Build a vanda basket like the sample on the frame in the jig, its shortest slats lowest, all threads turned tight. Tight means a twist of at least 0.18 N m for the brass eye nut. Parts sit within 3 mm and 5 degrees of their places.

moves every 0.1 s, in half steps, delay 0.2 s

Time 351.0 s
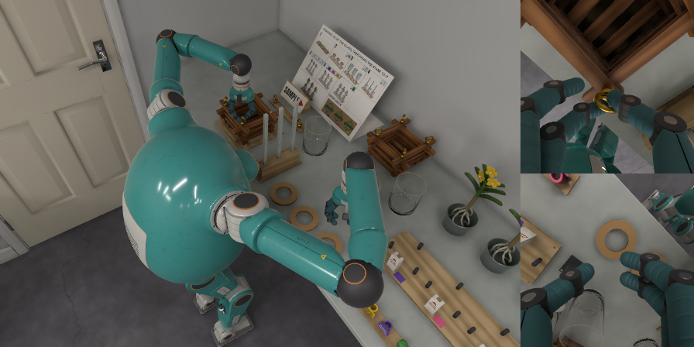C551 R556745408500600500403500524025t500478646i512521647m488520646e545688334 L482762530500600500592500460009t500508645i512470646m488494645e418709568

L506502497500604500500m500498499
L504502496499604499500t500497499m500497500
L501502496499600499500m500496500
L500500497500584500500t500498499m500495500e504500501
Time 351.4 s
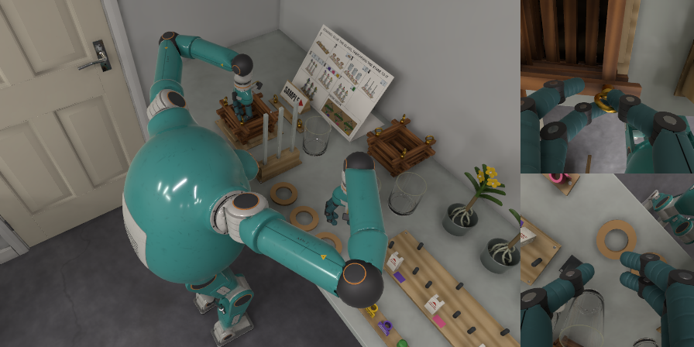C551 R556745408500600500403500524025t500478646i512521647m488520646e545688334 L483762530499600500539500408008t500508645i512470646m488495645e420711569

L501500499500560500500t500499499m500495501
L501500501501534499500t500501500m500495502
hold
hold
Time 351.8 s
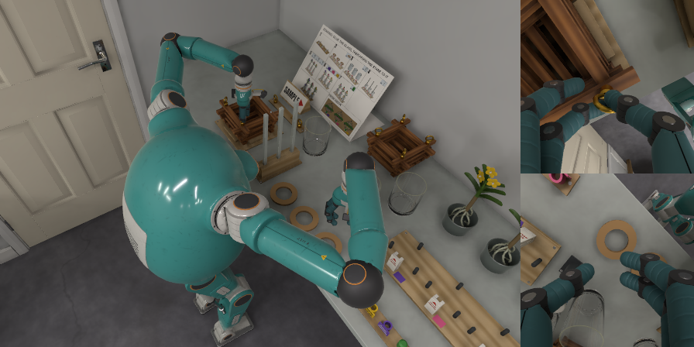C551 R556745408500600500403500524025t500478646i512521647m488520646e545688334 L483762529500600500488499401007t500506644i512470646m488494644e420711569

L501500501500504500500
L500500503500500500500
L500500503500478500500
L501500504500460500500
